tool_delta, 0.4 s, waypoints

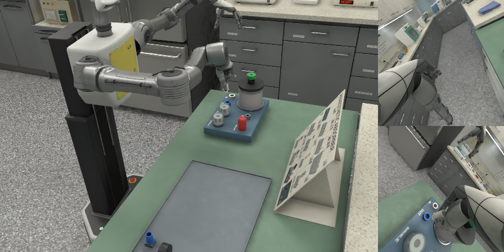R 111 802 1478, 14 99 -4, 23 1 97, 5, tips 16 36 133, 16 67 135, 7 48 68, -11 47 61. L 153 680 1890, -1 100 0, -100 -1 -5, 104, tips 9 10 133, 25 -112 135, 7 -113 135, -11 -113 131. Base. Camera 954, -4 56 83, 100 7 0

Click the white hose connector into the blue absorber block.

R491578529499499500495t511525490i505474489m500500500r500500500 L500500500500500500500 B500500500
